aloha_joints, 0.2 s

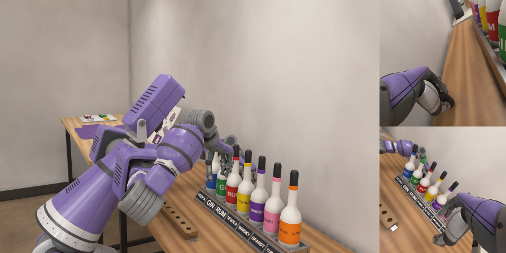R joints 119 114 -30 125 -58 90 -171, 300 -363 301, -1 0 -100, 96 27 -1, 52, tips 15 14 125, 24 81 125, 7 81 126, -10 41 66. L joints 110 9 -42 49 66 -77 -35, 708 25 59, 0 0 -100, -49 87 0, 18, tips 15 -27 124, 24 -61 126, 5 -60 125, -10 -41 57. Torso joints 220. Base. Camera -275 -1292 703, 44 87 -22, 89 -45 2
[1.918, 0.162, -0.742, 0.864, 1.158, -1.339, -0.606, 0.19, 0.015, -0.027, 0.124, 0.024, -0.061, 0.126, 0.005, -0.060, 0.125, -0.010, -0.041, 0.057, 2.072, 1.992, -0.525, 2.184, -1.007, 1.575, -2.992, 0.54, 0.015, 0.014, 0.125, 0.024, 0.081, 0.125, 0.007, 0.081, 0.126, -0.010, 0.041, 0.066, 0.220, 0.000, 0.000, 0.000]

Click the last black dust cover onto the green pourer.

[1.950, 0.182, -0.762, 0.903, 1.192, -1.372, -0.572, 0.04, 0.018, -0.054, 0.115, 0.022, -0.047, 0.120, 0.005, -0.047, 0.119, -0.010, -0.041, 0.057, 2.074, 1.994, -0.532, 2.188, -1.009, 1.571, -2.993, 0.54, 0.015, 0.014, 0.125, 0.024, 0.081, 0.126, 0.006, 0.081, 0.126, -0.010, 0.041, 0.065, 0.221, 0.000, 0.000, 0.000]
